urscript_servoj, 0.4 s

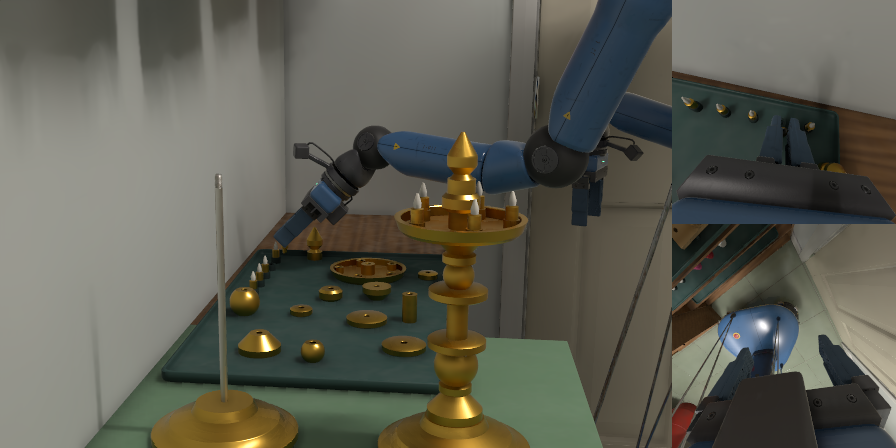R joints 0 -26 132 0 -106 0, 272 -215 843, 0 0 -100, 0 -100 0, 94. L joints -4 16 78 -24 -56 -145, 680 251 848, 64 29 -71, 41 -91 0, 11. Torso joints 693. Base. Camera -180 1589 1230, 48 -85 -22, -87 -49 0
servoj([-0.0016, -0.4471, 2.2986, 0.0000, -1.8520, 0.0016]) # right
rq_move(0) # right
servoj([-0.0645, 0.2863, 1.3617, -0.4165, -0.9698, -2.5339]) # left
rq_move(224) # left
set_torso([0.693])
set_base([0.000, 0.000, 0.0000])

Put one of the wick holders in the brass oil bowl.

servoj([-0.1935, 0.0437, 1.6682, -0.4781, -1.0797, -2.4403]) # left
rq_move(255) # left
